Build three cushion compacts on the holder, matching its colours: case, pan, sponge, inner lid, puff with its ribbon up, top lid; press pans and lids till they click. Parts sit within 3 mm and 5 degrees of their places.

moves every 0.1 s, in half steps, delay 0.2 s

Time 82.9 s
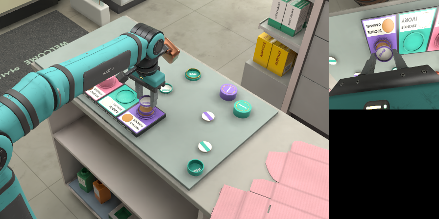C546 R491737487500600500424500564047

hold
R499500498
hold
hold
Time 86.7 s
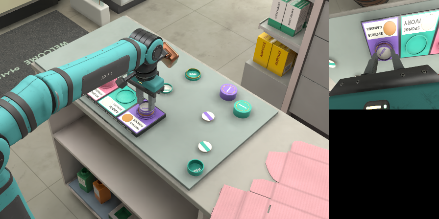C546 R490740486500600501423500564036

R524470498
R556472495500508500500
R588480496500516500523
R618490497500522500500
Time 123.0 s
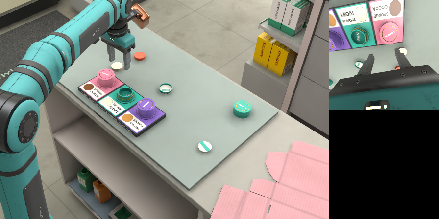C546 R467731528501600500423501564059

R481562565
R488558536
R494546515
R498528504
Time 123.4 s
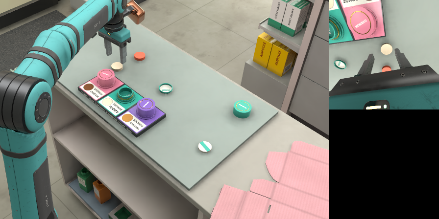C546 R463739543501600500423501564059

R500514500
hold
hold
hold
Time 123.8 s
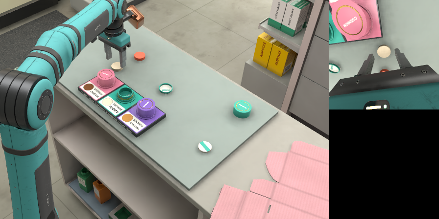C546 R462744545501600500423500564059

hold
hold
hold
R500496497
R502496496
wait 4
R502508499
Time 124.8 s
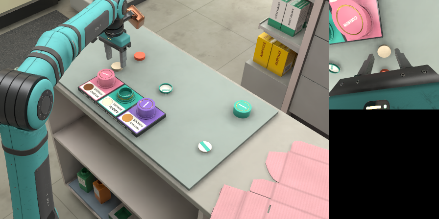C546 R462744544501600500423500564059

R504520499
R504528499
R503526497
R500516497
hold
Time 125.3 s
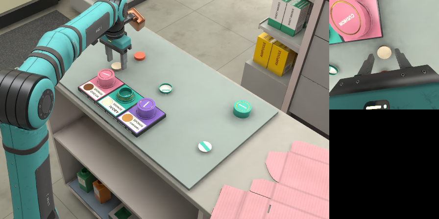C546 R463747545501600500423500564059

hold
hold
R502498499500500500476
hold
hold
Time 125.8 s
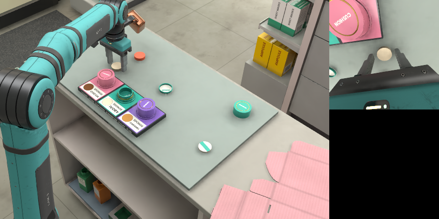C546 R463749545501600500423500564059

hold
R500488497
R500470497
R502442490
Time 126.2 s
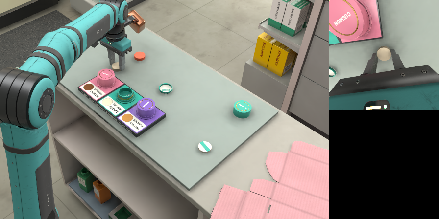C546 R463749545501600500423500564038

R505414478
R510406450
R519412419
R525434390
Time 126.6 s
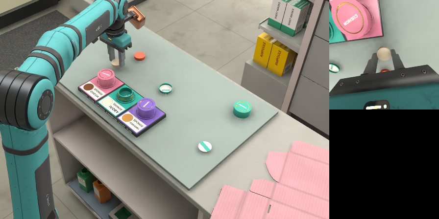C546 R463743544501600500423500564038

R531458372
R533478365
R534496362
R531508372
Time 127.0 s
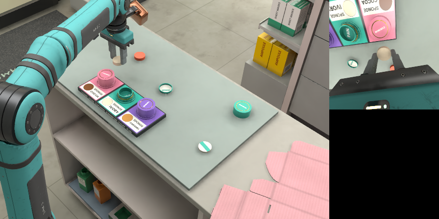C546 R467731530500600500423500564038

R527520389
R519528416
R512532446
R504530471
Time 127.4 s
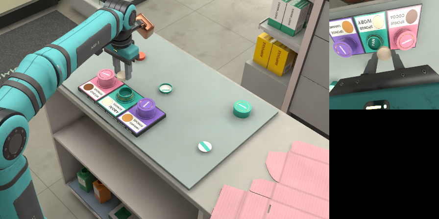C546 R471731512500600500423500564038

R503526487
R501518494
R500510497
hold
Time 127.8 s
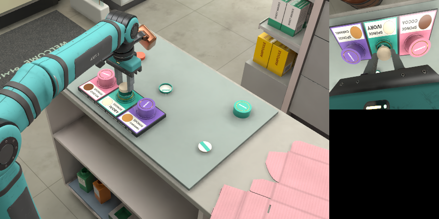C546 R473737504500600500423500564038

hold
hold
R500500500
R500504500
R500508500
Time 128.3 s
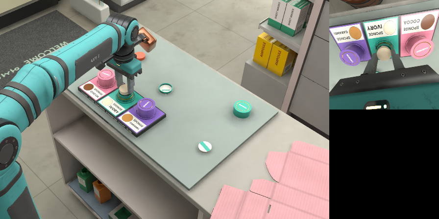C546 R473738504501600500423500564038

R500512500
R499512498
R499510498
R499506498
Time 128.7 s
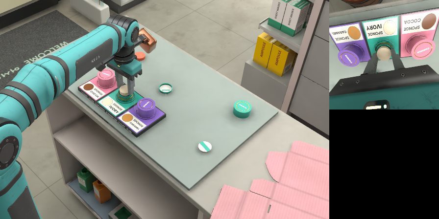C546 R473739504501600500423500564038

R499504498500500500512
hold
hold
hold
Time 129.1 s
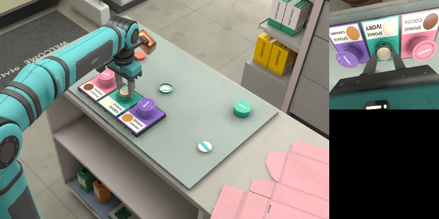C546 R473741504501600500423500564041

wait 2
R504482499
R513470503
R540466513
R572474526500500500516
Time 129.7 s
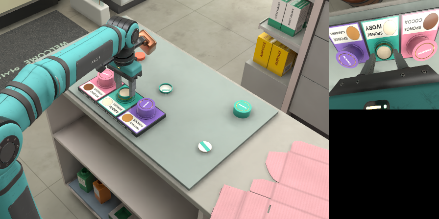C546 R473740504500600500423500564050

R600484539
R617494543
R621502545
R618510542
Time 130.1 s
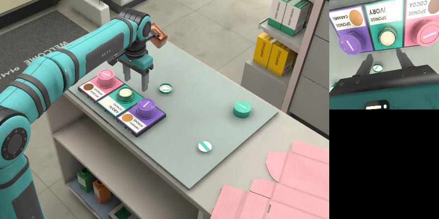C546 R484737508500600500423500564066

R601522536
R580534530
R551538517
R528534508
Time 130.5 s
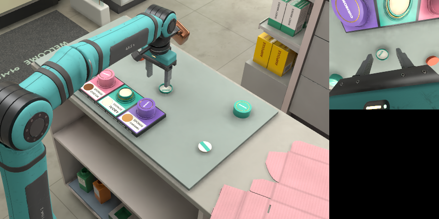C546 R502739515500600500423500564066

R511522501
hold
R500504500
hold
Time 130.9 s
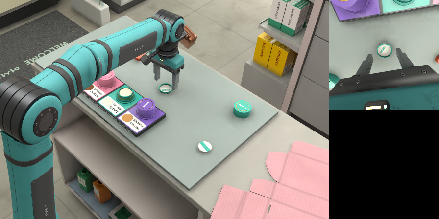C546 R507744517500600500423500564066

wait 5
R499498498
hold
hold
R499510498
R497522500
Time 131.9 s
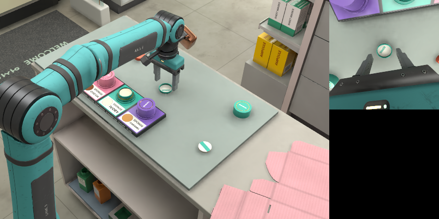C546 R507745517500600500423500564066

R497528500
R499526498
R499518498
hold
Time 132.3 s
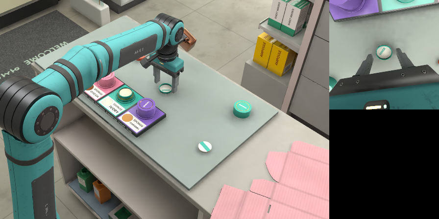C546 R507747517500600500423500564066

hold
hold
R500498497500500500476
hold
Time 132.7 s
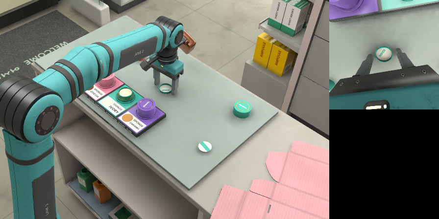C546 R506750517500600500423500564066

hold
hold
R500494500
R499478498
R495458497
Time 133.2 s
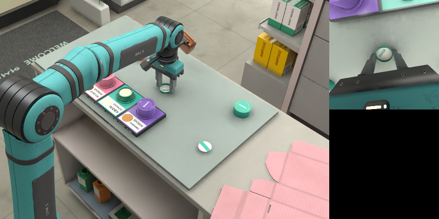C546 R507750517500600500423500564047

R477434491
R453418482
R422424469
R396440457
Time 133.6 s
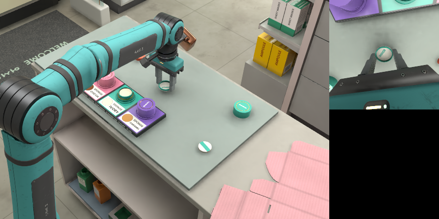C546 R506745517500600500423501564047

R379466450
R375484448
R385498453
R400504458
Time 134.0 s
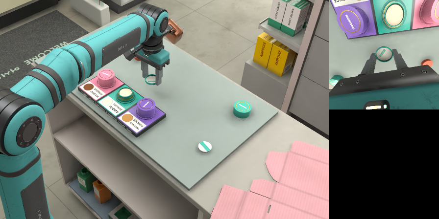C546 R495736512501600500423501564047

R428512469
R452516480
R475518489
R488518495
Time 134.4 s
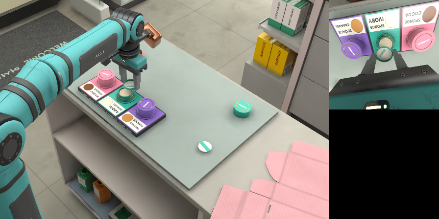C546 R476736505501600500423501564047

hold
R497506497
hold
hold
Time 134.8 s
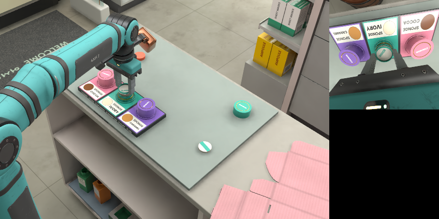C546 R473739504500600500423501564047

hold
R502500499
R502504499
R499506498
R499506498
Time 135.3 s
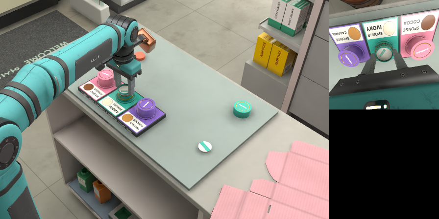C546 R473739504500600500423501564047

R499504498
R499502498500500500510
R500502497
hold
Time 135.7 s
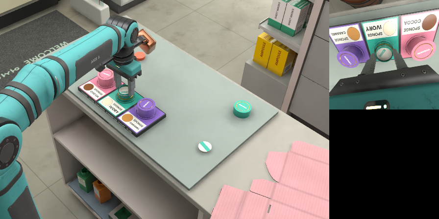C546 R473740504500600500423501564047

hold
R499496498
R499484498
R499474498
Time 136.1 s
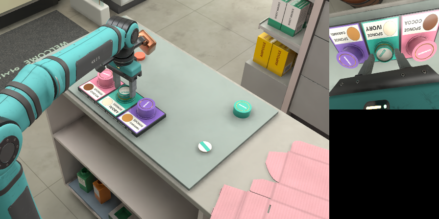C546 R473741504500600499423501564057

R499474498
R500482497
hold
hold
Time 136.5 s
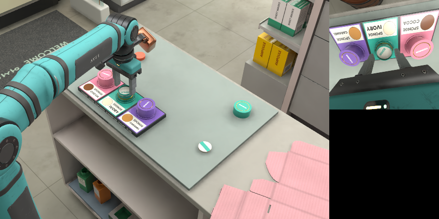C546 R473738504500600500423501564057

hold
R499498498501500502479
hold
hold
hold
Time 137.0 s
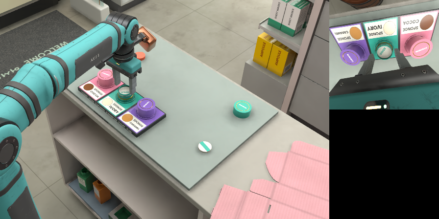C546 R473738504500600500423500564049

R499502498
R499508498
R499516498
R500522497
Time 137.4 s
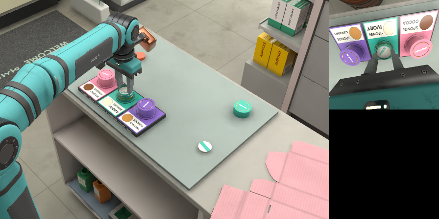C546 R473738504500600500423500564036

R500526497
R500530497
R500532497
hold
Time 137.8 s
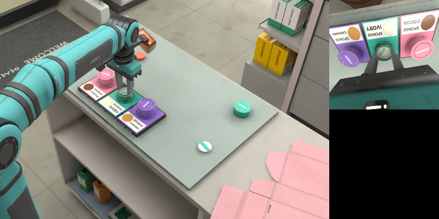C546 R473740504500600500423500564036

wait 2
R499510498
R500488497
R502470496
R511456488
R535456468502504499500
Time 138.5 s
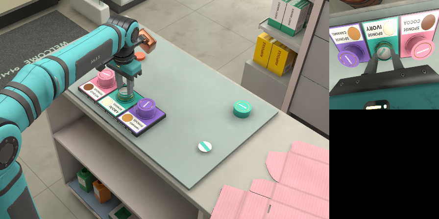C546 R473739504500600500423500564036

R564468446502510499523
R589482425500512500500
R603490414500514500500
R608494408499514499500
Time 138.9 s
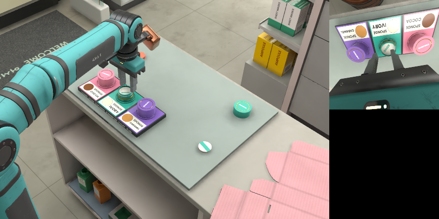C546 R476734502500600500424500565036

R611498407499514499500
R612498408499514499500
R611498408499514499500
R612498408499514499500
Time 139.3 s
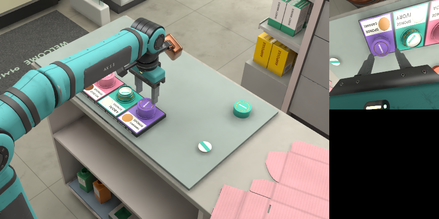C546 R493733487500600500430499571059

R612498407499514499500
R613502408498514499500
R613504407500514497500
R610514409500514497500
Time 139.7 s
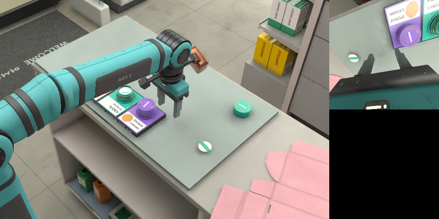C546 R511733473499600500435499576059

R602526415500514497500
R583544430498514499500
R562556449498514499500
R536554469
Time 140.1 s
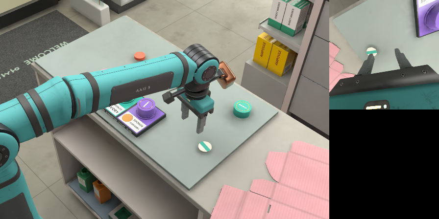C546 R528735460500600501441499581059

R518546483
hold
R499514497
hold
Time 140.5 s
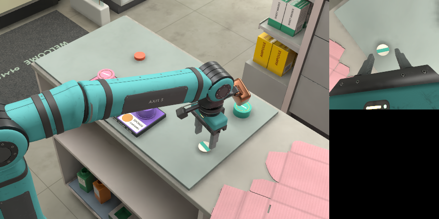C546 R536743453500600500446500584059

hold
R498498499
hold
R498500499
R498510499
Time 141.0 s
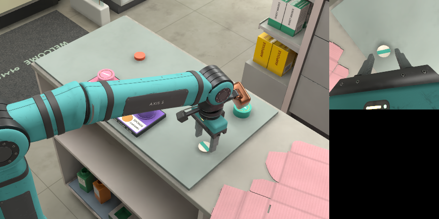C546 R536745453500600500446500584059

R498520496
R498526496
R498524496
R498516499
R498508499
